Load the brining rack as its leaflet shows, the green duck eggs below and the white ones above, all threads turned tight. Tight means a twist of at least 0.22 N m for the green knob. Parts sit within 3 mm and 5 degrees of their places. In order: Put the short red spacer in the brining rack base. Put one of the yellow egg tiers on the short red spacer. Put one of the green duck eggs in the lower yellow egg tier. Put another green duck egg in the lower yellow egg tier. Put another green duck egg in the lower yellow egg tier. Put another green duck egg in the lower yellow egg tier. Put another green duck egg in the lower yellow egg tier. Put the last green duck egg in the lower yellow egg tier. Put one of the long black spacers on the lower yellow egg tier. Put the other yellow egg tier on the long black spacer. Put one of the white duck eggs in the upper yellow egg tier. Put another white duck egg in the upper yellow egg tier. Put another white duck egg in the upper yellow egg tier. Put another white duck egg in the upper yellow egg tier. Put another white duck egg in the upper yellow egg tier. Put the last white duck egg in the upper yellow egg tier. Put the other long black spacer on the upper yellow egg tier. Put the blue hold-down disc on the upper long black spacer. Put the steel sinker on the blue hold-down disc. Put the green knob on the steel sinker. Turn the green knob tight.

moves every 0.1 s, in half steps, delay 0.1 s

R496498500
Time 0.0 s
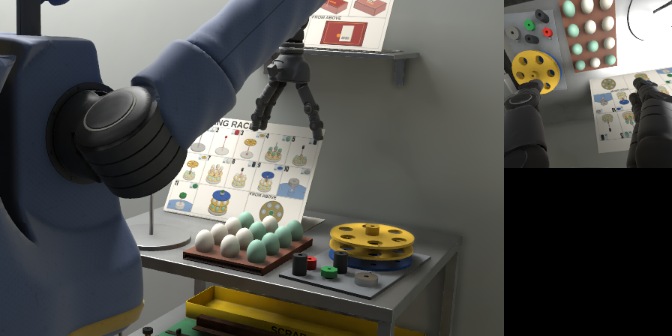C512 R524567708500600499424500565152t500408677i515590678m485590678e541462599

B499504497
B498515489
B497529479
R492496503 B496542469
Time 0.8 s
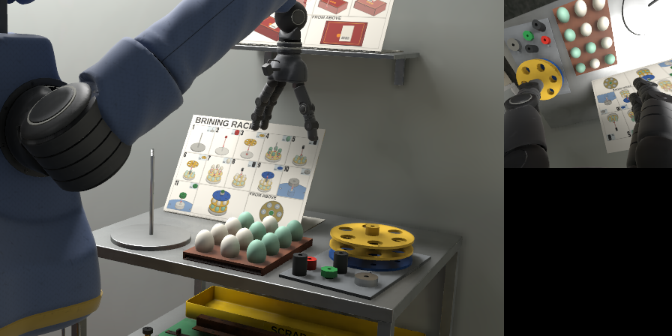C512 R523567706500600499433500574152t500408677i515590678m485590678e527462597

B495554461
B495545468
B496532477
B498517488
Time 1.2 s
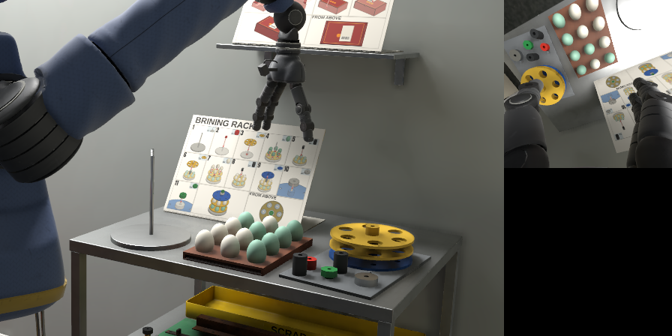C512 R522567705500600499441500581152t500408677i515590678m485590678e514462595

hold
hold
hold
hold
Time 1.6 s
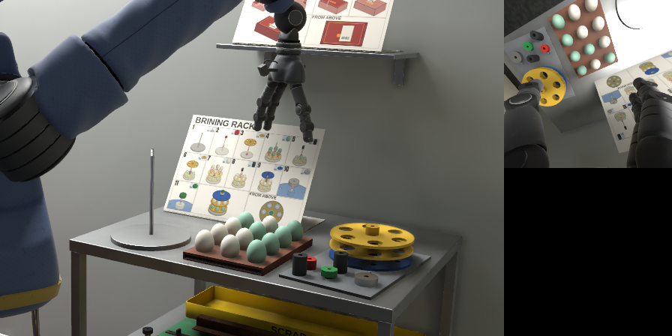C512 R523567705499600500443500582152t500408677i515590678m485590678e511462595

hold
hold
hold
hold
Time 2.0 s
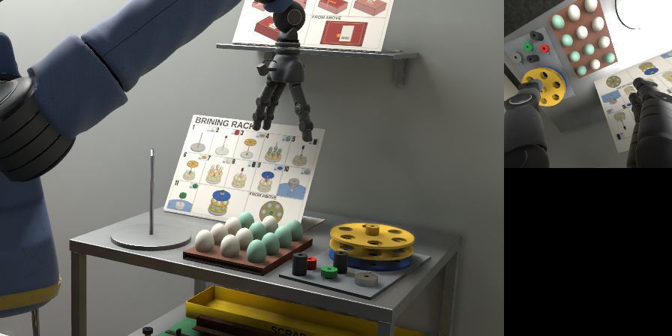C512 R522567705500600500442500582152t500408677i515590678m485590678e511462595

R498500496t500505500i500495500m500495500
R499502490500498500500t500512500i500488500m500488500
R505508478
R510516469500496500500t500510499i500490499m500490499
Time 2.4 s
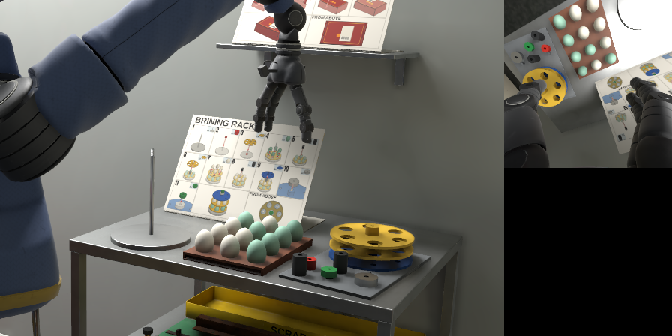C512 R522567703499600500442500581143t500416677i515582679m485582679e512462594

R511528459500494500500t500508499i500490499m500490499
R514536453500494500500t500507500i500489500m500489500
R514542451500494500500t500506500i500488500m500488500
R514546453500494500500t500506500i500487500m500487500e529518463
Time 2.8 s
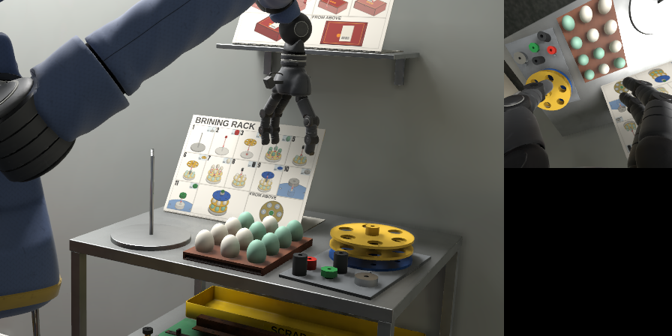C512 R526574694499600500439500579120t500426677i515569678m485569678e517464587

R513548455500494500500t500507500i500488500m500488500
R513546455500492498500t500508500i500488500m500488500
R514550453500492500500t500508500i500488500m500488500
R513550455500494500500t500509500i500488500m500488500
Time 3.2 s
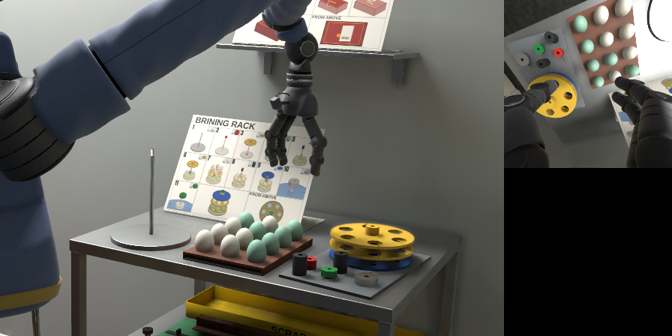C512 R529585685500600500435500576098t500435677i515555678m485555678e523468578

R513552457500494500500t500509500i500488500m500488500
R513550457500494500500t500510500i500488500m500488500e521524472
R513552457500494500500t500510500i500488500m500488500
R511552457500492498500t500511500i500488500m500488500
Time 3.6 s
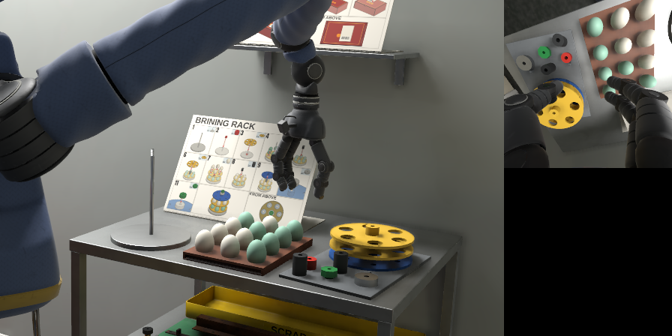C512 R533596675499600500431500573072t500446677i515541678m485541678e528473571

R513552459500492498500t500512500i500490500m500490500
R513552459500494500500t500512500i500495500m500495500
R513552459500494500500t500512500i500496500m500496500
R511552459500494500500t500512500i500498500m500498500
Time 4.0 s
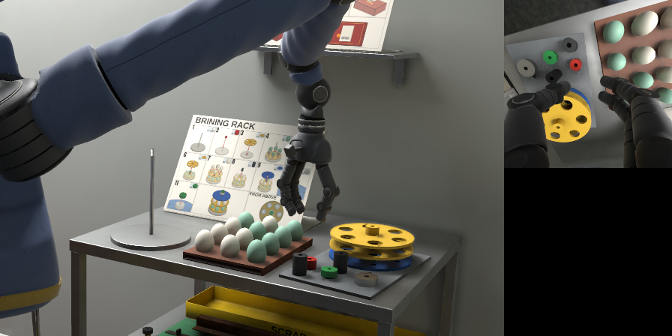C512 R536608666500600500428500569048t500460677i515530678m485530678e533479565

R510546465500494500500t500504499i500495499m500495499e525540475
R508540469500494500500t500503500i500499500m500499500e527550475
R507534475t500504499i500497499m500497499e523544479
R506526481500498498500t500511498i500494499m500494499e516530486
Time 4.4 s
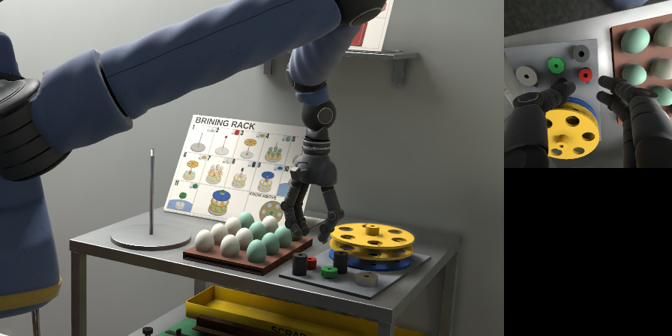C512 R539618659499600500425499566038t500467676i515527678m485527678e538487559

R502514486t500501500i500501500m500501500
R499506492t500499501i500503501m500503501
hold
hold
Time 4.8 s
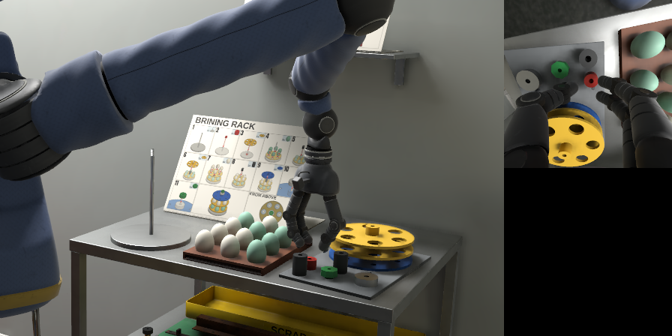C512 R540622656500600500424500565034t500471676i515527678m485527678e540491556

R498498502
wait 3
R496496500
R494494501
hold
hold
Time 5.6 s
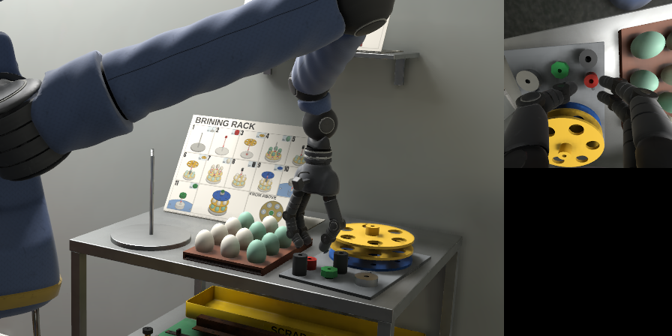C512 R539622656500600500424500565036t500470677i515528678m485528678e540491556

hold
R496508502
R494522501t500501500i500499500m500499500
R494536503t500504499i500497499m500497499
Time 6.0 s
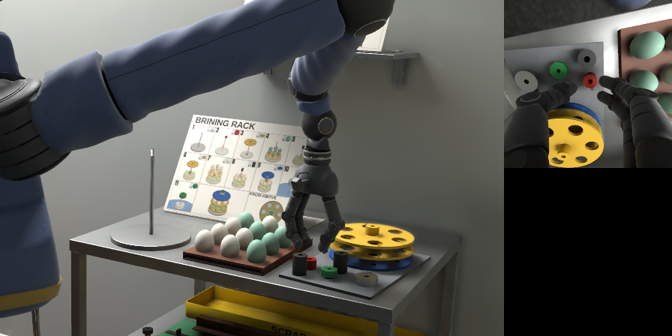C512 R539623657500600500424500565036t500470677i515528678m485528678e540491556

R496542502t500504500i500497500m500497500
R498534502t500505500i500495500m500495500
R498522500500500500500t500504500
Rt500505500i500495500m500495500
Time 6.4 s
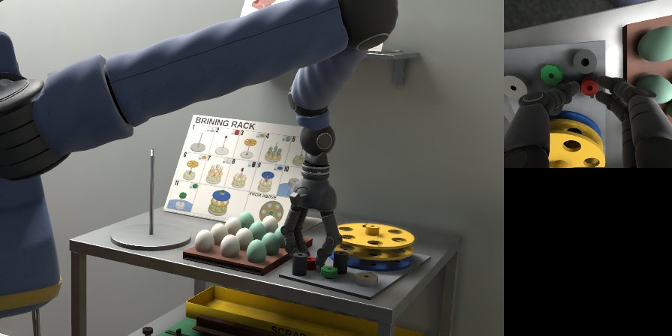C512 R539631657500600500424500565027t500475677i515524678m485524678e542496558

R496500500t500505500i500495500m500495500
Rt500499500i500495500m500501500
Rt500502499i500498499m500498499
Rt500507497i500496498m500495498
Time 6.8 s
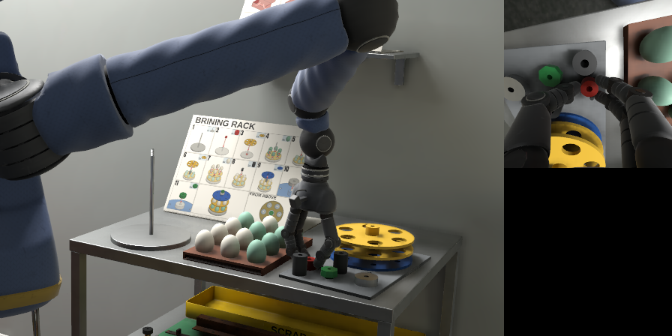C512 R538632657500600500424500565024t500476677i515521678m485523678e543497558

Rt500510497m500493498
Rt500507498m500495499
Rt500507498i500495499m500494499
Rm500494498
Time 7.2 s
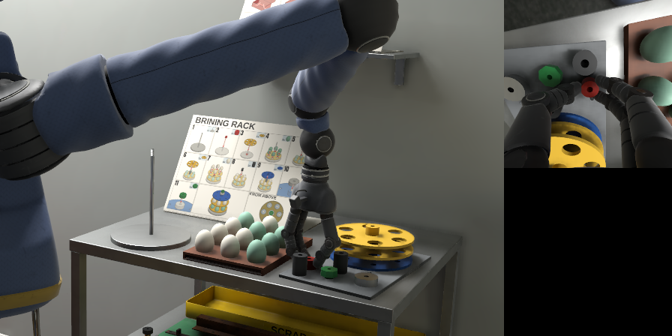C512 R538632657500600500424500565021t500478676i515521678m485522678e543497559

Ri500494498m500493498
hold
R498494502t500508497
R500482502e496492502
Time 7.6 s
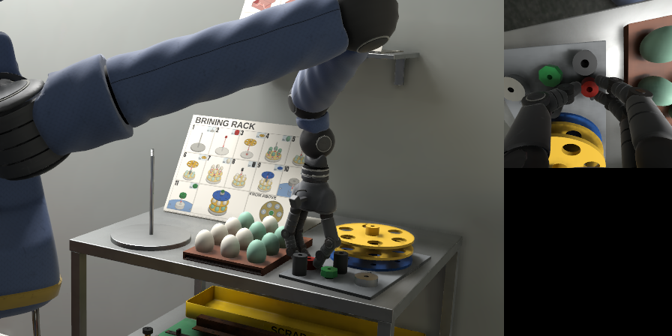C512 R538632657500600500424500565020t500478676i515520678m485521678e543497558

R498468504500498500500e492482501
R485450508i500494498e488474503
R468438516m500493498e485470508
R446430530t500509497e481466522
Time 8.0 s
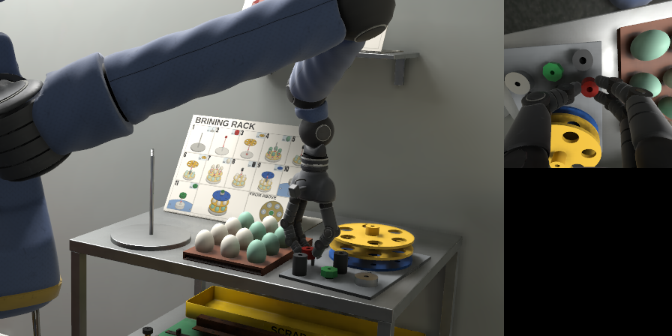C512 R537624658500600500424500565020t500478676i515521678m485521678e541493558

R429430540e480464534
R422432547e477464542
R418434547i500493497m500492497e475466543
R418436547t500510496e473468545
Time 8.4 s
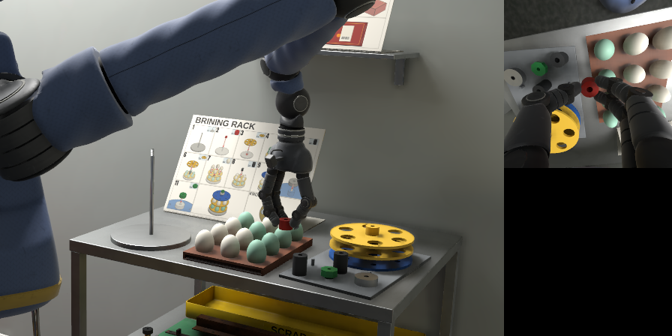C512 R523610666500600500424500565020t500479676i515521678m485521678e536484564

R418436547e473468545
R416438546i500493498e470468547
R416438548e468468549
R416440548e468472551
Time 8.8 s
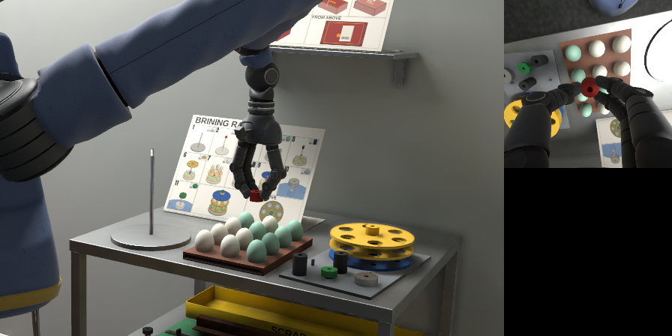C512 R506597676500600500424500565020t500479676i515521677m485521678e529476574

R416442548e466472550
R414444548e464472552
R412446548e462474552
R412446550e459476554
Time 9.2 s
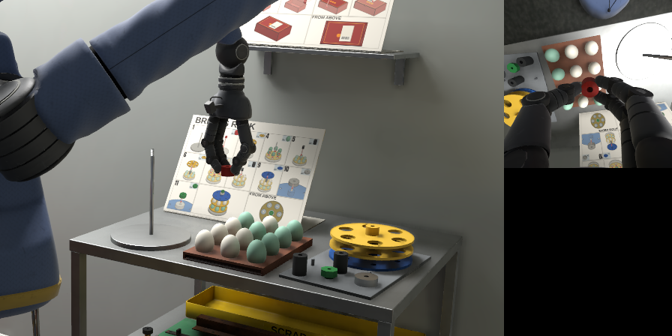C512 R488586686500600500424500565020t500479676i515521677m485521678e521469584

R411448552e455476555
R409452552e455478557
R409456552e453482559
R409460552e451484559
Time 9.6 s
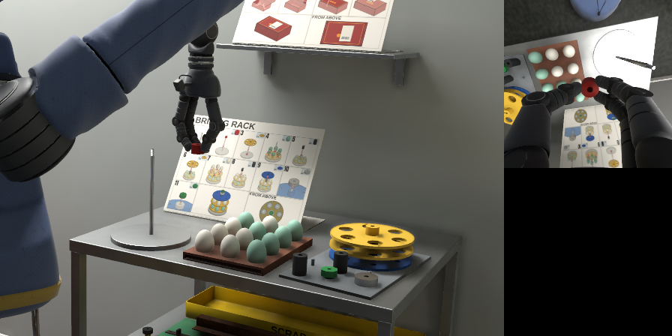C512 R472576696500600500424500565020t500479676i515521677m485521678e511462596

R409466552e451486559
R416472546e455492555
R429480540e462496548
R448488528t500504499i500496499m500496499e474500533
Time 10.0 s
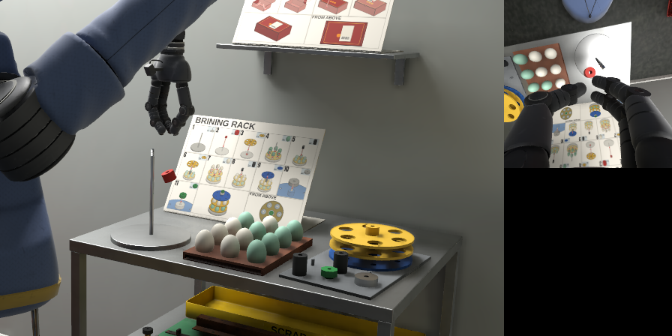C512 R452569707500600500424501565005t500487673i515515676m485515675e500458609

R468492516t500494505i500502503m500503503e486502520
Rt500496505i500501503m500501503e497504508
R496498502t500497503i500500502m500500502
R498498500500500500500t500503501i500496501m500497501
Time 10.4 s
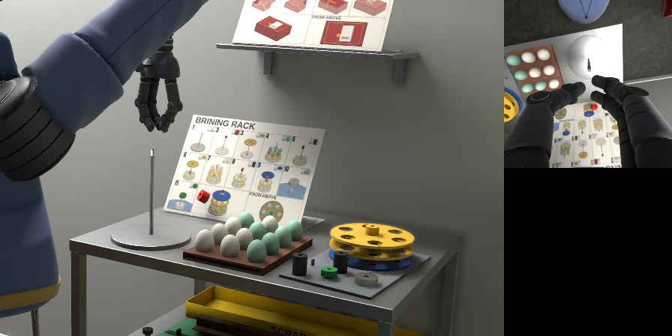C512 R447568710500600500424500565009t500484677i515515678m485516678e495458614

Rt500496500i500503500m500503500
Rt500487500i500513500m500512500
R496498500t500485500i500515500m500514500
hold
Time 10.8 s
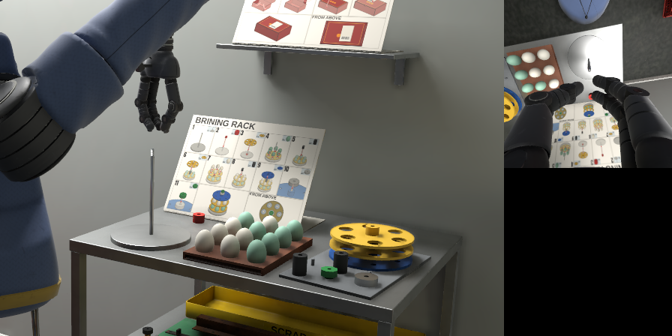C512 R447568710500600500424500565020t500478677i515520678m485520678e495458614

hold
hold
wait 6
R501510506500502500500
R508524517500504500500
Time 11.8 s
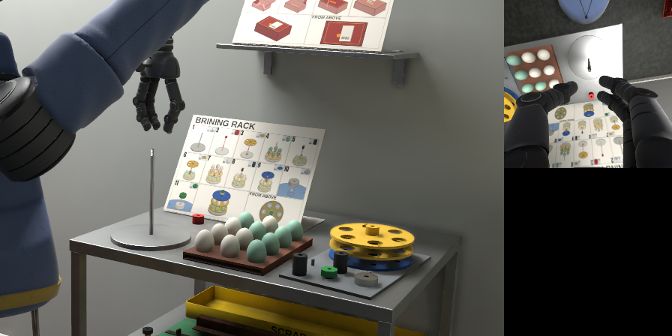C512 R447568710500600500424500565036t500470677i515528679m485528678e495458613

R518546532500506500500
R525564545500508500500
R530578554500512498500e506552549
R532582556500512498500e504556551
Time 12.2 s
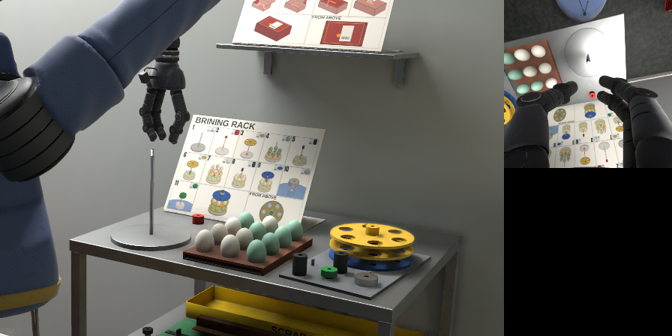C512 R450577716500600499427500568036t500470677i515528679m485528678e497464620

R532584556502512498500e506560551
R536584557502512500500e508564549
R536584557502512500500e504566551
R536584557502512498500e502568551
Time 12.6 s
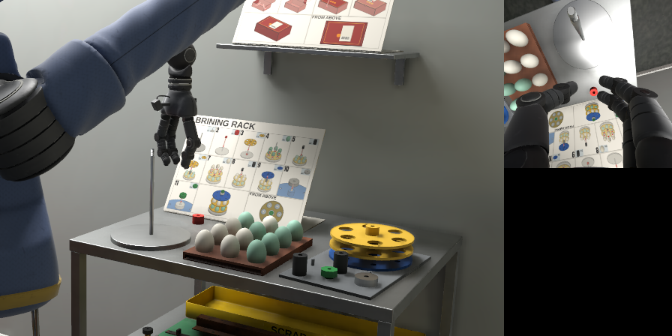C512 R458595728500600499433501574036t500470677i515528679m485528678e498476630

R532582556502512498500e498568550
R532580556502512498500e496568548
R528572550502512498500e495564542
R525560541502510498500e494554534
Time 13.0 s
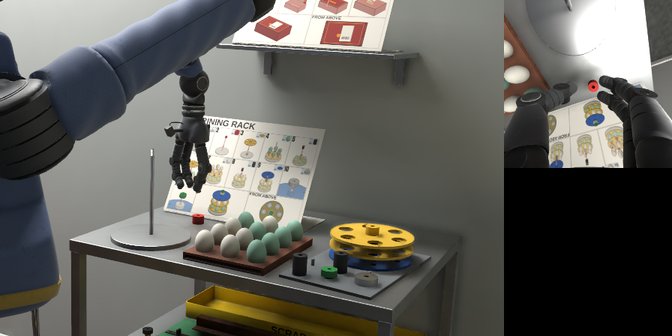C512 R465612740499600499440501580036t500470677i515528679m485528678e497490641

R517540528e495538524
R510522517e498524514
R503508506e501514506
R500502502e502508502
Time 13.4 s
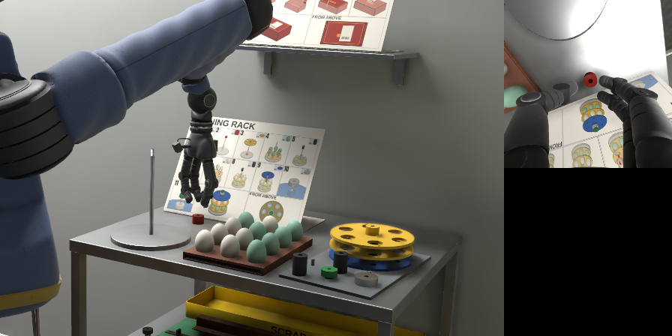C512 R469622747500600499443501582036t500470677i515528679m485528678e495498646

Re502506500
hold
R498500498
R498510500500502500500
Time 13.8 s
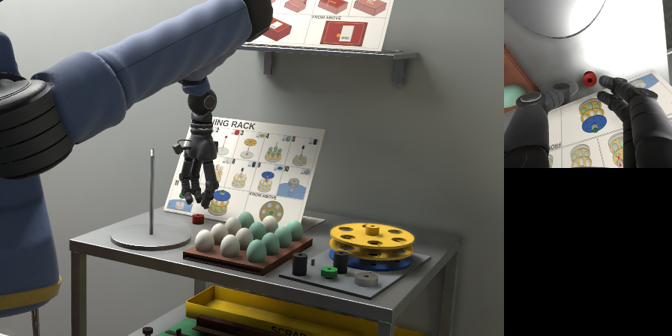C512 R470623747500600500443500582036t500470677i515528679m485528678e496499647

R496524500t500501500i500498500m500499500
R496538500t500504499i500496499m500497499
R498546500t500504500m500496500e503530510
R498540500t500505500i500494500m500495500
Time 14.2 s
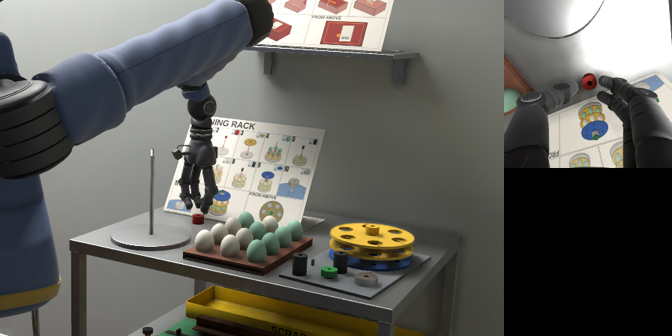C512 R469628747500600500444500583034t500471677i515527678m485528678e496502648

R498524498t500504500m500496500
Rt500505500i500496500m500495500
Rt500505500i500495500m500495500
R498498500t500499500i500494500m500500501
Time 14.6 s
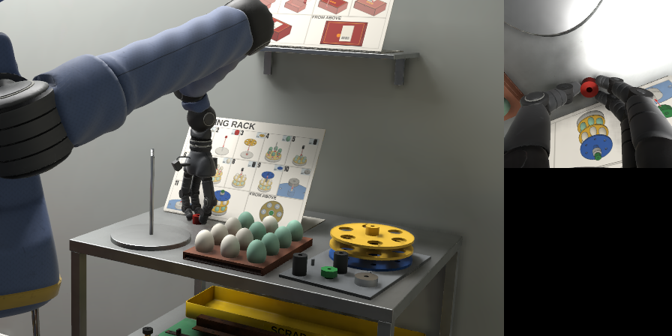C512 R469634747500600500444500583024t500476676i515522678m485523678e497505649

Rt500502499i500498499m500498499
Rt500507497i500495498m500495498
Rt500510497m500494498
Ri500495498m500495498
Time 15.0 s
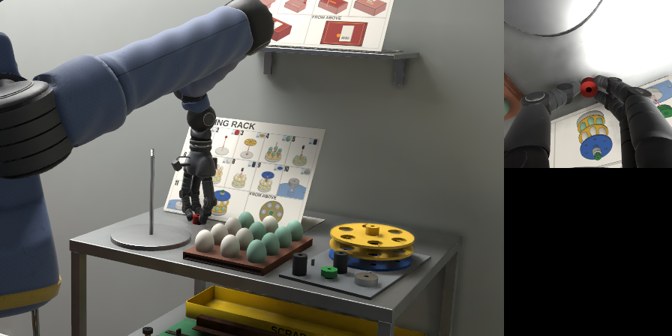C512 R469634747500600500444500583021t500477676i515520678m485521678e497505649

Ri500494498
Rm500494498
hold
hold
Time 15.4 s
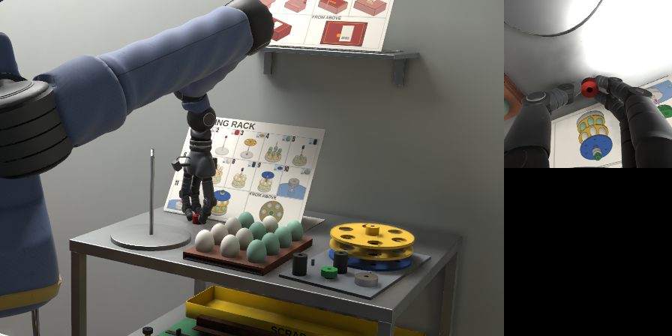C512 R469634747500600500444500583020t500478676i515520678m485521678e497505649

hold
hold
R500496498
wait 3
R498484500
R496468500502498500500
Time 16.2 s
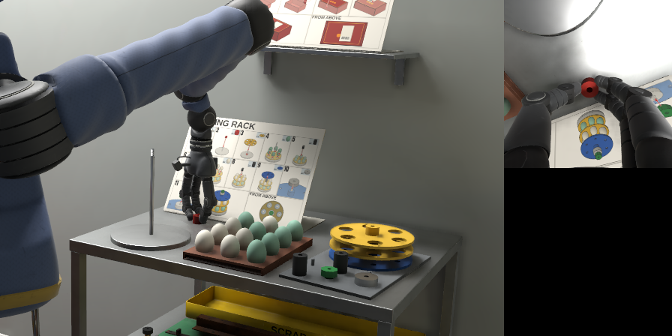C512 R470634747500600500444500583020t500478676i515520678m485521678e497505649

R493442493502494500500
R488420482500488500500e494446479
R477406469500482500500e493430471
R471402458500478500500t500508497e496428463
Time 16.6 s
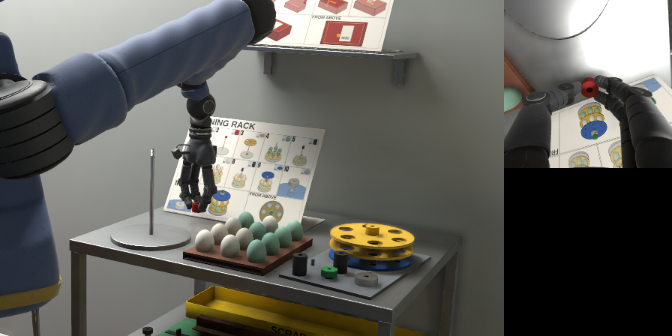C512 R469626747500600501441499581020t500478676i515520678m485521678e497498645

R469402454498478500500t500509497i500492497m500493498e497430459
R469404452498478500500t500511496i500491497m500492498e495434459
R467406452498478500500e493434457
R466408450498478502500e493436457
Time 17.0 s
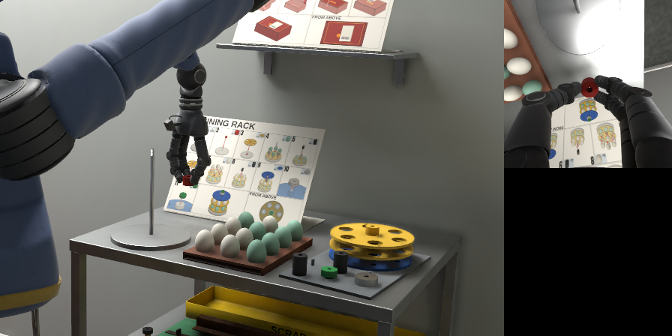C512 R463603737500600501428499570019t500479676i515520678m485521678e496482636

R464408449498478502500e491436455
R462410447498478502500
R458414443498478500500
R458418443498478500500
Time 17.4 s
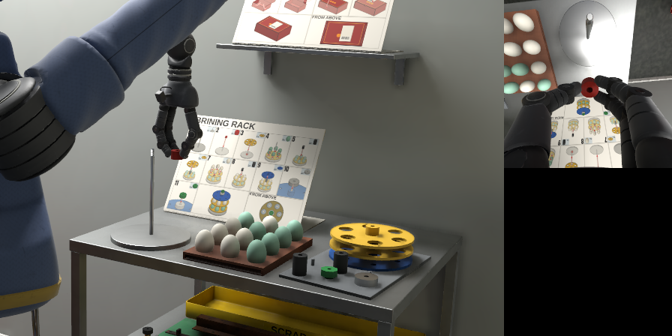C512 R455584726500600501418499557019t500479676i515520678m485521678e495467625

R460432443498480500500
R466448450498484502500e495464461
R472468462498490502500
R482482478
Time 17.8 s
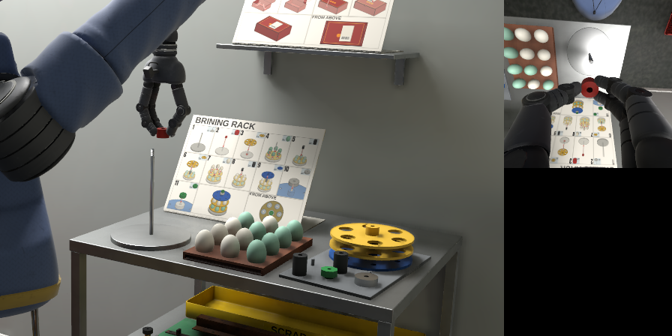C512 R449571715500600501411500546019t500479676i515520678m485521678e493457615

R491494491t500509497i500492497m500493498
Rt500507498i500494498m500495499
R496498500
Rm500495498
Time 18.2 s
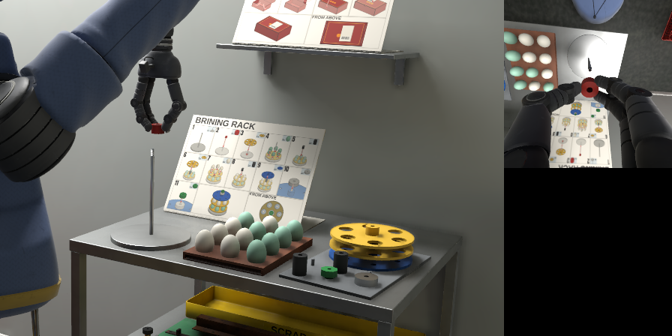C512 R446568711500600501410500543020t500479676i515520678m485521678e493455613

R496498500
hold
R496500502
R496500504
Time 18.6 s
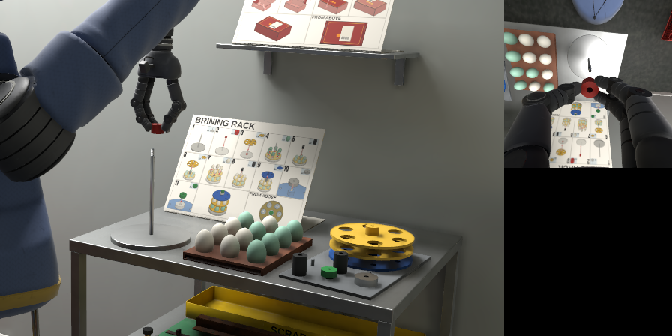C512 R446568711500600500410500543020t500478676i515520678m485521678e493455613

hold
hold
R496498500
hold
R495500495t500507498i500495498m500496499
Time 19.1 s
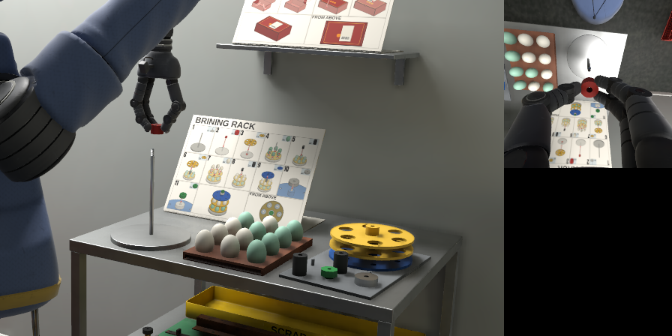C512 R446568711500600500410500543020t500478676i515520678m485521678e493455613

R491506487t500506498m500497499
R488516480t500505498
R487528476i500496498
R488534480i500496499
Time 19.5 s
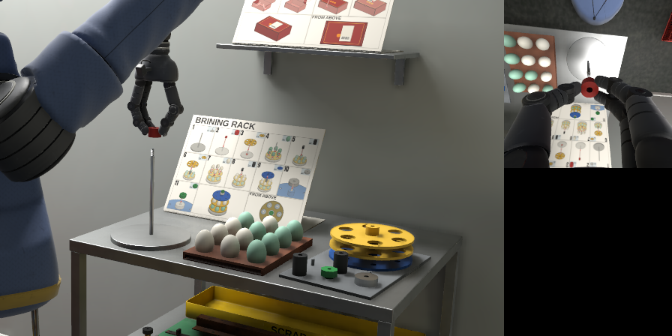C512 R444570709500600500410500543020t500478676i515520678m485521678e494456612

R493532489m500497499
R496526498
R496524500t500504499e505510509
R496526500m500497500
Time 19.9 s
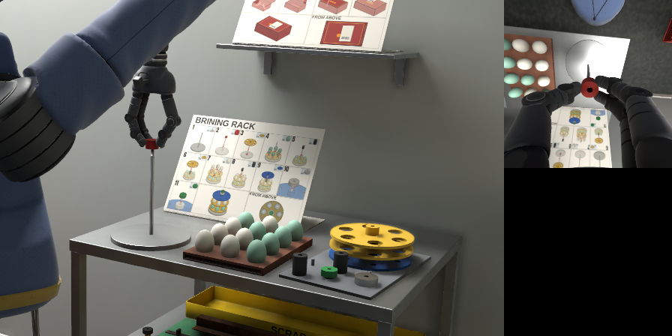C512 R443577706500600500410500543020t500478676i515521678m485522678e497460614

R496530500
R498538500508500499500i500496499
R498546498519500496500m500497499
R497550494529500495500t500505499
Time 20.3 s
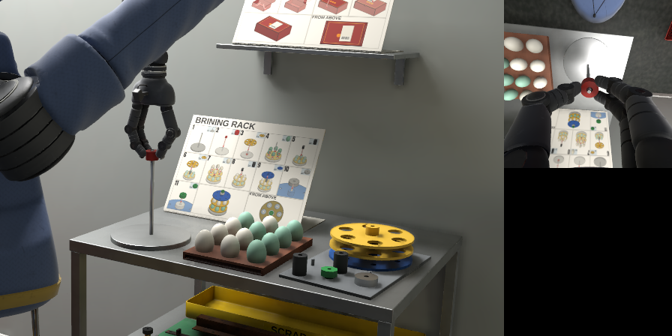C512 R443585706500600504410499543021t500478676i515520678m485522679e499463615

R497546492535500496500t500506498i500495498m500496498
R497542492537500496500e548530465
R495544491539500497500i500496499e544532471
R495554493533500496500m500495498e540540489
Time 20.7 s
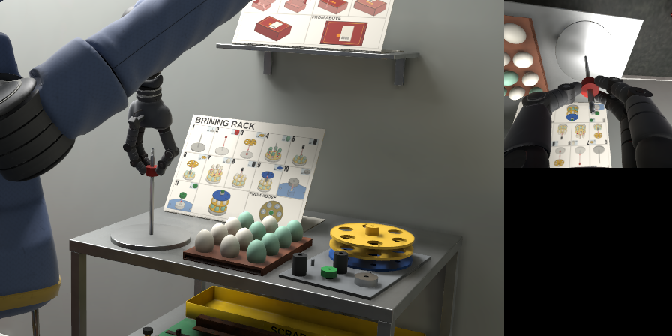C512 R443595706504596528410491542020t500479676i515520677m485522679e508469610

R496568496520500498500e533552510
R496580498510500499500e525558525
R496586498e520562533
R496582498e516562534
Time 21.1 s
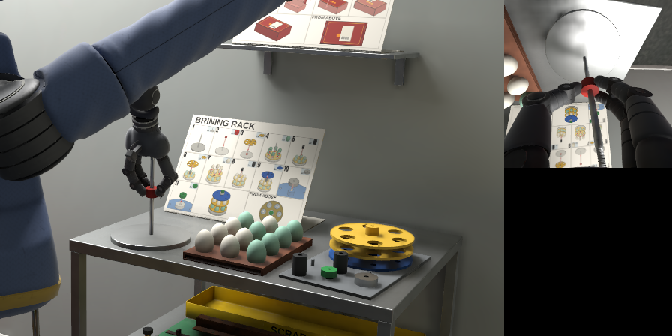C512 R443609705505591540410487541020t500479676i515520678m485523679e514478612

R496578500e514560532
R496570498e513554528
R496556498
R496540498
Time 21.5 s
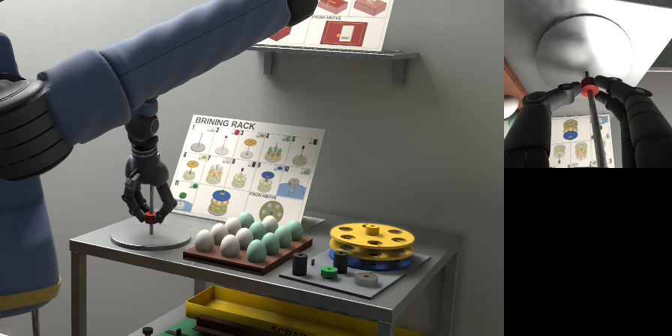C512 R443625705505591540410487541020t500479676i515519678m485523679e516489619

R496524500
R496512498t500503499i500499500m500497499
R496502498t500501500i500501500m500501500
R498498500t500499500i500502500m500502500
